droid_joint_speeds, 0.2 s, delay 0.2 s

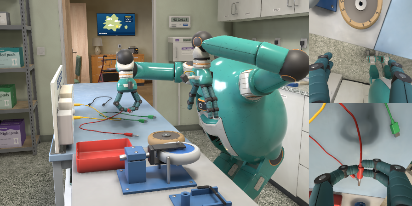R joints 111 52 -56 99 -83 101 69, 502 -73 937, 0 10 -100, -100 -6 0, 5, tips 0 -12 128, 12 10 129, -12 10 130. L joints 121 99 -62 129 -60 100 -28, 362 278 1004, 0 0 -100, 0 -100 0, 126, tips 0 75 145, 12 -74 147, -12 -74 147. Torso joints 369. Base. Camera 979 1224 1260, -41 -89 -20, -91 42 -1

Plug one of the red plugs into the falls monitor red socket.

[-0.05, 0.24, -0.02, -0.20, -0.13, -0.04, 1.07, 1.00, 0.000, 0.000, 0.000, 0.000, 0.000, 0.000, 0.000, 0.000, 0.000, 0.00, 0.00, 0.00, 0.00, 0.00, 0.00, 0.00, 0.00, 0.000, 0.000, 0.000, 0.000, 0.000, 0.000, 0.000, 0.000, 0.000, 0.000, 0.000, 0.000, 0.00]
